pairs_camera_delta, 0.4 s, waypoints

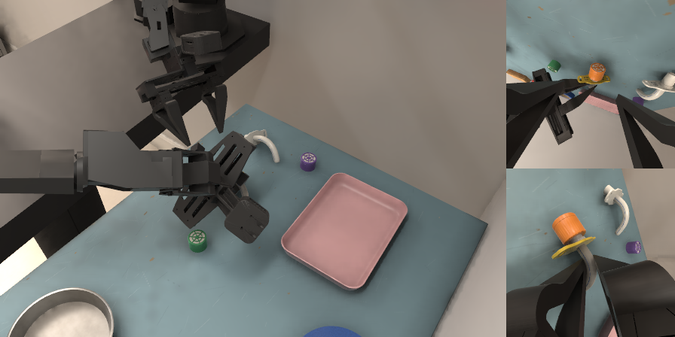R -22 26 716, 39 11 91, 61 -78 -16, 10. L -81 -60 722, 38 92 9, 72 -36 60, 66. Camera 1391, 1 -69 -73

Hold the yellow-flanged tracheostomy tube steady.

R: position x=+0 y=-4 z=-12 rotation rx=+9.2 ry=-1.4 rz=+0.3 grip=-5 | L: position x=+0 y=+0 z=+0
